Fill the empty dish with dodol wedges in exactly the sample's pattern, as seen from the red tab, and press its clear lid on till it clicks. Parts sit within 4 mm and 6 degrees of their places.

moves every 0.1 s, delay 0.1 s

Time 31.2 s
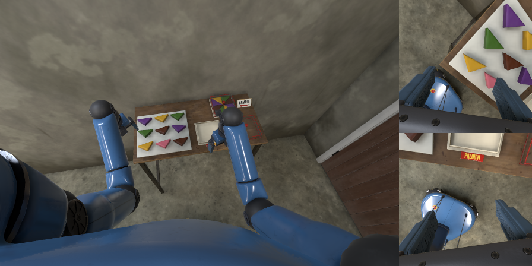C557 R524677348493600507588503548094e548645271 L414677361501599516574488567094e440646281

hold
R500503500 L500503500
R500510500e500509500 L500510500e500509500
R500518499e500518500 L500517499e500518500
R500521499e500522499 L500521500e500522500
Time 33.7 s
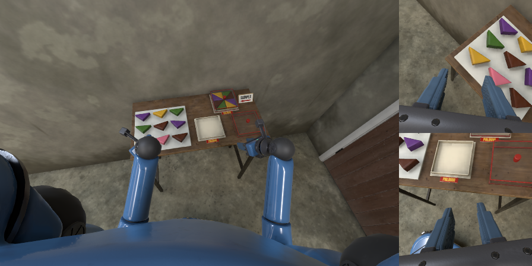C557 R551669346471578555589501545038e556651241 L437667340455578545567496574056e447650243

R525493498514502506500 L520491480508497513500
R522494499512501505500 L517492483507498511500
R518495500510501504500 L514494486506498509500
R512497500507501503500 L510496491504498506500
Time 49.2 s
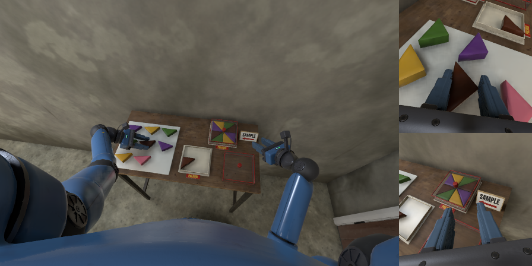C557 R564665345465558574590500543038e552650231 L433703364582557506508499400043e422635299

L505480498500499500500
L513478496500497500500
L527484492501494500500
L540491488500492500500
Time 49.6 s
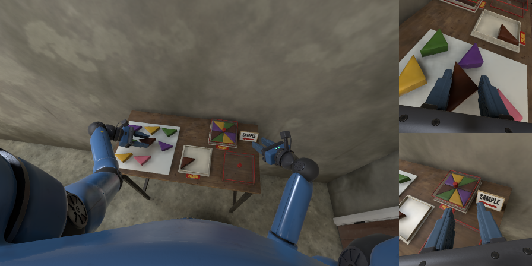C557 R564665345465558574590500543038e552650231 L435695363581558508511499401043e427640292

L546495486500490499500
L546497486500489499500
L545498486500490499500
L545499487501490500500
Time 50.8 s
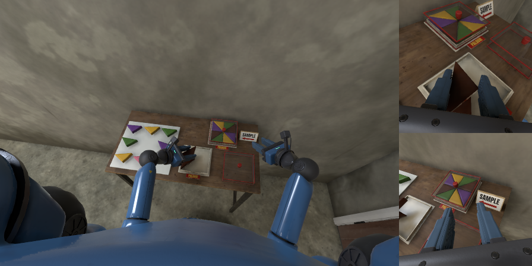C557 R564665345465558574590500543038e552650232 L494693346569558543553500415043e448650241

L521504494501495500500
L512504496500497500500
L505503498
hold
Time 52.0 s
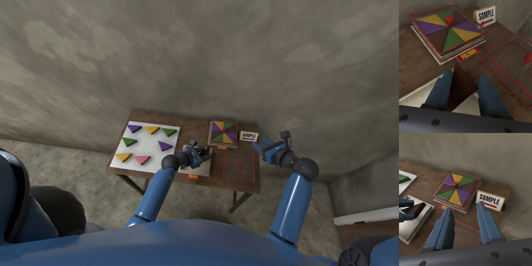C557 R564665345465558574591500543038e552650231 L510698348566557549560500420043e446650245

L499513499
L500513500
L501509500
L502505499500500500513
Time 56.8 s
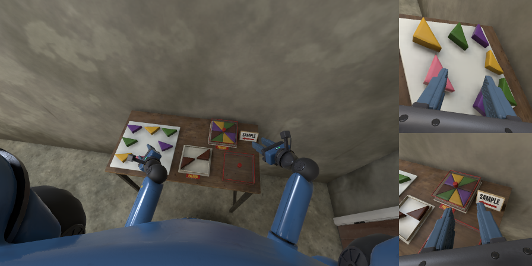C557 R564665345465558574590500543038e552650232 L433690345453562563553462576056e443647229

L462508499483476479500
L461508499483477477500
L461509499482481475500
L463510499483485474500
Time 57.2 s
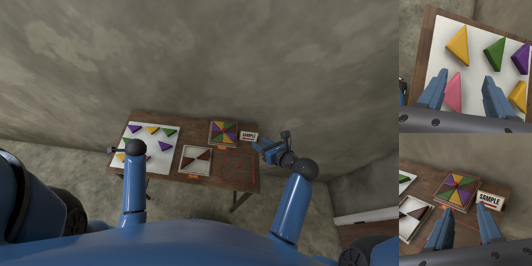C557 R564665345465558574590500543038e552650232 L416694345464589527511475596056e450651247

L469508499485489476500
L476506499488493480500
L485505499491496486500
L491504499494498491500
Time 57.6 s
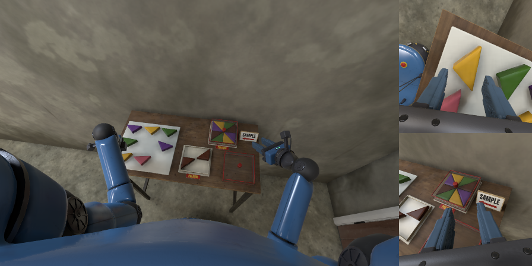C557 R564665345465558574590500543038e552650231 L404698344494600504492495600056e443650268

L496501500497499496500
hold
L501500500
hold
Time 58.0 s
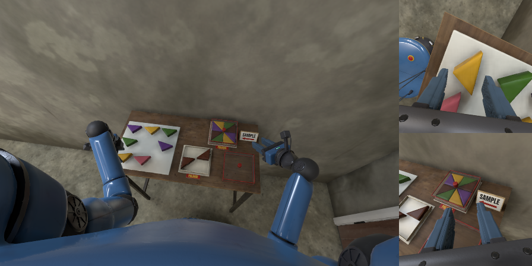C557 R564665345465558574590500543038e552650231 L402699344500600500490500600056e439648274

L500501500
L500507500
L501513499500500499500
L501514499
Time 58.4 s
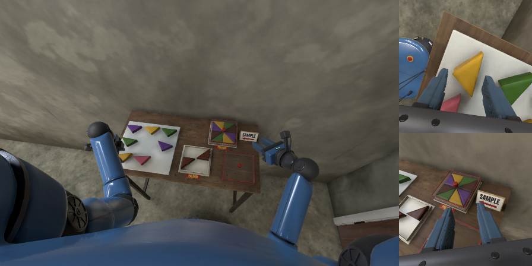C557 R564665345465558574590500543038e552650231 L403701344500600500490500600056e439648274

L501511500500500500497
L500507500500500500496
L500503500
L500500500501500500497
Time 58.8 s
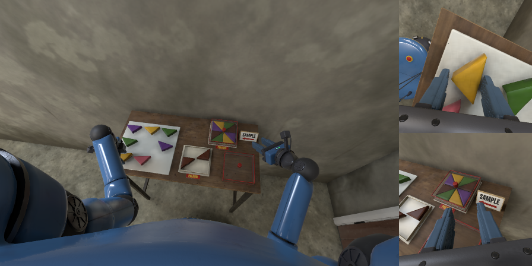C557 R564665345465558574590500543038e552650231 L403706344501600500490500600052e439648273

L500500500
L500500499500500500497
hold
L500500500500500500497
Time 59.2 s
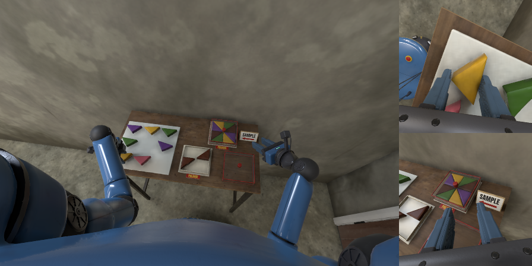C557 R564665345465558574590500543038e552650231 L403706344501600501490499600046e440648273

hold
L500498500500500500497
L500492500
L501486500500499500500
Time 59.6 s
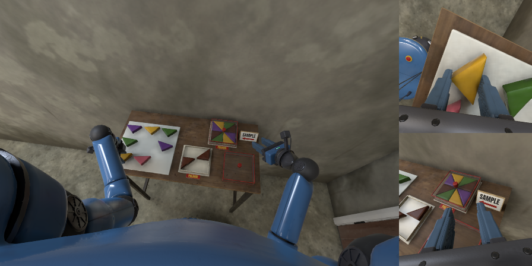C557 R564665345465558574590500543038e552650231 L403705344501600501490500600043e440648273

L509482501500494500500
L519481502500488500500
L532486503500479500500
L543492505500471500500
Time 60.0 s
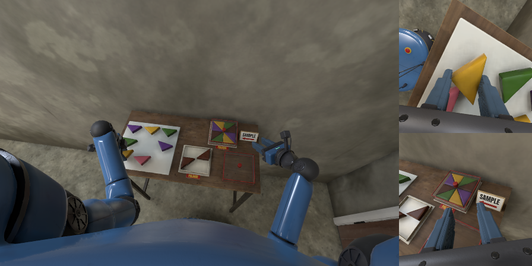C557 R564665345465558574590500543038e552650231 L409697345500600501477499597043e441649272

L548495505500467500500
L548497505500466499500
L548498505500467499500
L548498505500467499500
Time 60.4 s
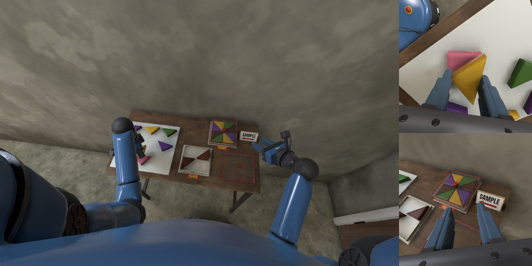C557 R564665345465558574591500543038e552650231 L430696347500600501433499574043e446650270

L548499505500466499500
L549499505500466499500
L549499505500466499500
L548500505500467499500
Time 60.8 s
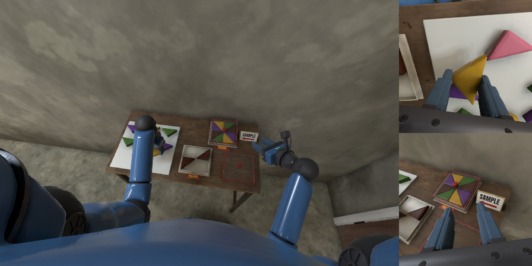C557 R564665345465558574591500543038e552650231 L451695349500600501405499532043e449650270

L548500505500467499500
L548500506500466499500
L548501506500466499500
L548502506500467500500
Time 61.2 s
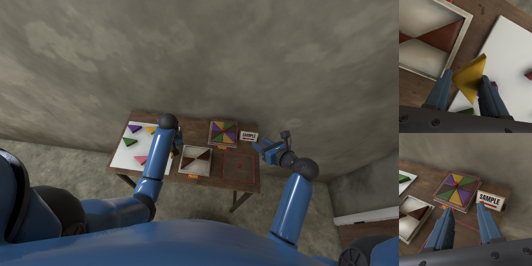C557 R564665345465558574591500543038e552650231 L473695352500600501402500481043e454649274

L541503504500472500500
L533503504500477499500
L522503503500484499500
L513504501500491499500
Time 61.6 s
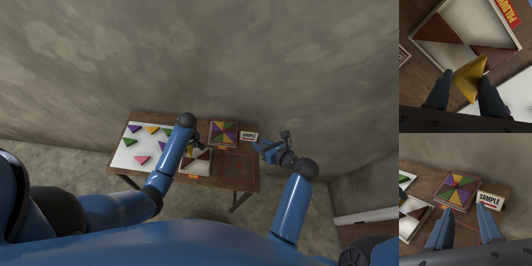C557 R564665345465558574591500543038e552650231 L489697354499600500417500445043e459647279

L506502501500496499500
hold
L500500500500500500500
hold
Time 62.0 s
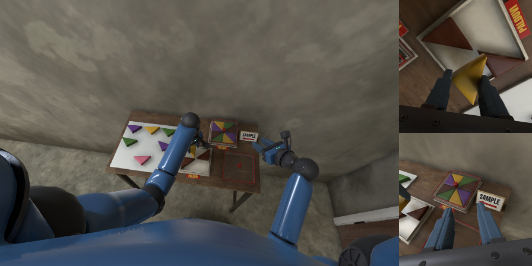C557 R564665345465558574590500543038e552650231 L492698354500600500420500440043e461646281

L500500500
L502502504
L503505507
L503504507
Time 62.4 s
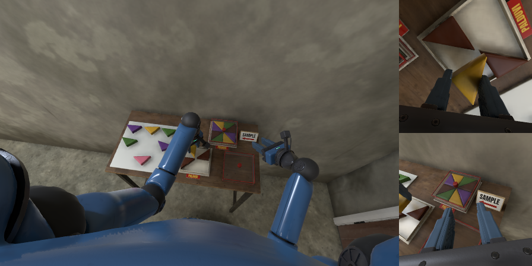C557 R564665345465558574590500543038e552650232 L492699355500600500420500440043e461646282

L502503504
L501506501
L500511500
L500513500501500500500
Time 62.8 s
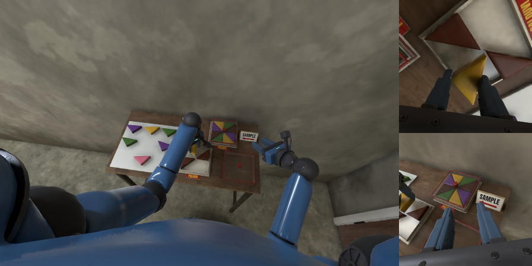C557 R564665345465558574590500543038e552650231 L493702357500600500420500440043e462645283

L500513500
L500509501
L500504502500500500513
L500501501
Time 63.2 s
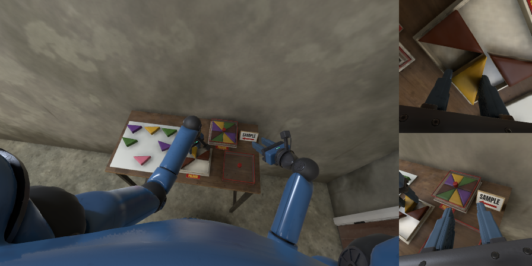C557 R564665345465558574590500543038e552650231 L493706357500600501420500440043e462645283

hold
hold
hold
hold
L500492499
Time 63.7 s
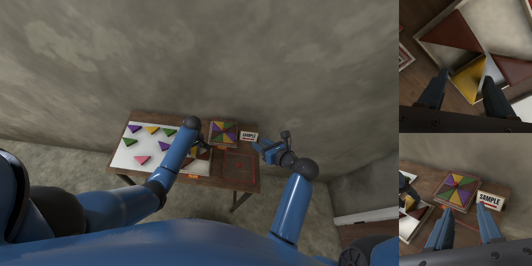C557 R564665345465558574590500543038e552650231 L493707357500600501420500440056e462645283

L498485500500501500500
L491485504500509500500
L481487509499519500500
L473490513499527500500
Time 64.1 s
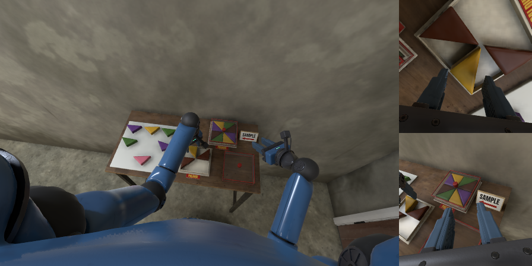C557 R564665345465558574590500543038e552650232 L490701358500600500414500448056e461645284

L467493516500533500500
L465494517500535500500
L465495516500536500500
L465496516500536500500
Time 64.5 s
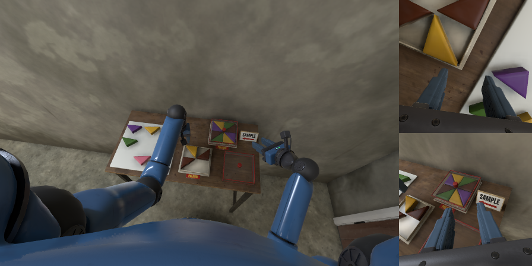C557 R564665345465558574590500543038e552650231 L476698365500600500400500496056e458644287

L465496516500536501500
L465497517500536501500
L465498516500536500500
L465498516500536500500
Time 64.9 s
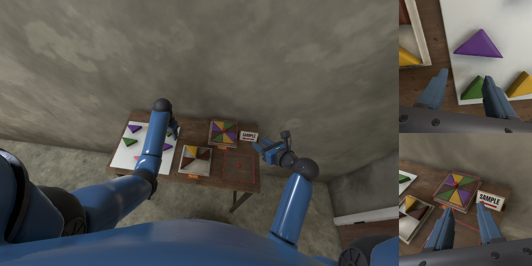C557 R564665345465558574590500543038e552650231 L460697373500600499413500549056e453642293

L466498516499535502500
L470498514493530510500
L476497511488525519500
L479496510487523524500
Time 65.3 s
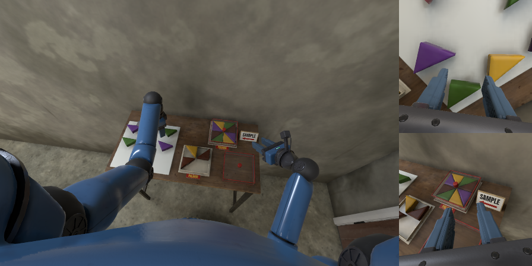C557 R564665345465558574590500543038e552650232 L446696379490599493445500584056e450638301

L480496510488521526500
L480497510491521528500
L480498509493521528500
L483499508495518524500
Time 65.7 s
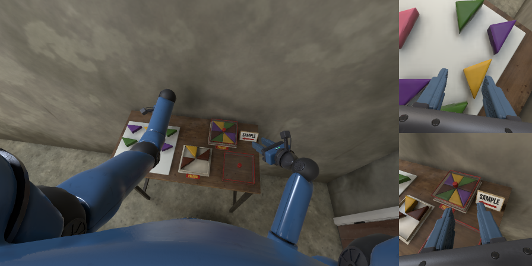C557 R564665345465558574591500543038e552650231 L436695383449585487476500597056e456630312

L487500507498515519500
L490503505499512513500
L493505503500508507500
L496502502
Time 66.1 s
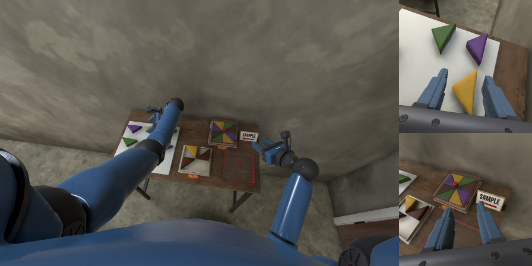C557 R564665345465558574590500543038e552650231 L431696386428569497497501600056e460628314

hold
L500500500500500500500
hold
hold
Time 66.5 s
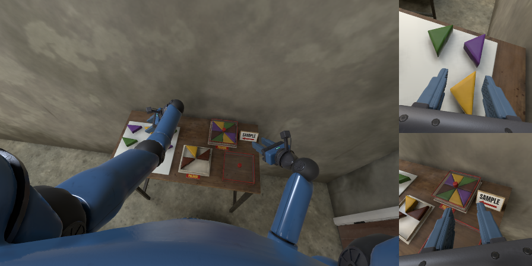C557 R564665345465558574590500543038e552650231 L430696386427568499499500600056e460628313

L500507500
L500514499501501500500
L500515500
L501513500500500500497
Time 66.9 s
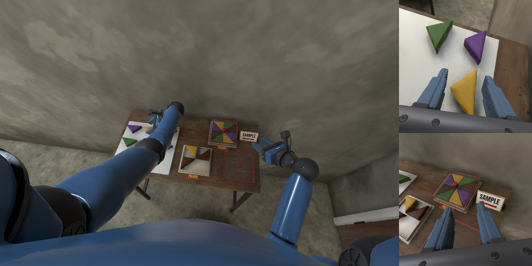C557 R564665345465558574590500543038e552650231 L430701386427568500499500600056e460627315

L501507500500500499496
L500503500
L500501499500500500497
L500500500
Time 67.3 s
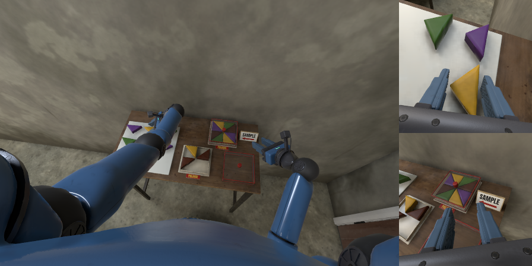C557 R564665345465558574590500543038e552650231 L430703386427568500499500600049e461625317

L500500500500500500497
hold
L500500499500500500497
hold
